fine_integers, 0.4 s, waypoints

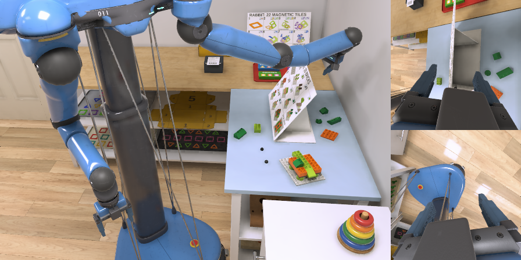R 180 -212 815, 0 0 -100, 0 -100 0, 94. L 110 843 1061, -59 2 -81, 66 59 -47, 79. Base. Camera 954 -338 1756, -68 42 -60, 55 83 -5
17984,-21216,81468,31414,0,-8,9400,10960,84256,106134,-11626,-22647,3605,7938,0,0,0

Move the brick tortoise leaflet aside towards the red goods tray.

18021,-21173,81503,31416,0,-5,9400,5629,83778,106235,-10182,-22685,4120,7939,1,5,-1
